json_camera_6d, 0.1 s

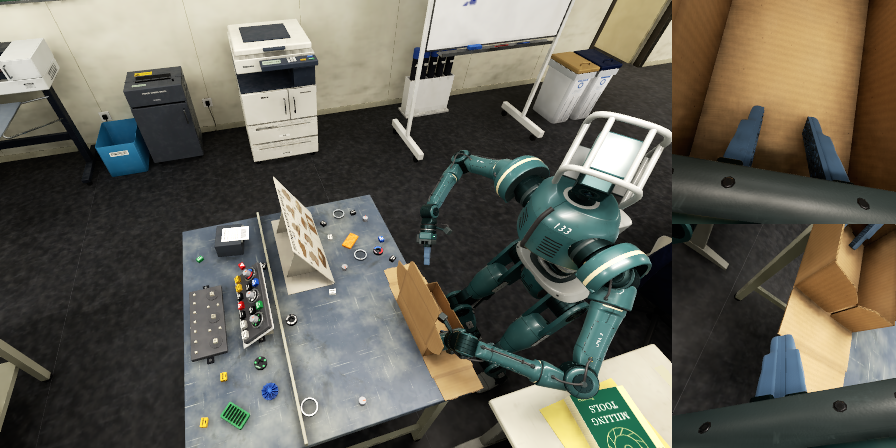R 375 157 1491, -6 100 -3, -45 -5 -89, 0. L 365 403 1309, -17 16 97, 96 -20 20, 40. Base. Camera 2009, 1 -68 -73
{"right": {"position": [0.375, 0.157, 1.491], "rotation": [0.891, 0.042, -0.451, -0.449, -0.054, -0.892], "gripper": 0.000}, "left": {"position": [0.365, 0.403, 1.309], "rotation": [-0.230, -0.966, 0.120, 0.959, -0.204, 0.197], "gripper": 0.040}, "base": [0.000, 0.000, 0.000]}

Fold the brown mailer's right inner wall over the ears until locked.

{"right": {"position": [0.383, 0.157, 1.513], "rotation": [0.946, 0.153, -0.287, -0.283, -0.049, -0.958], "gripper": 0.000}, "left": {"position": [0.367, 0.413, 1.320], "rotation": [-0.236, -0.963, 0.130, 0.959, -0.209, 0.191], "gripper": 0.040}, "base": [0.000, 0.000, 0.000]}
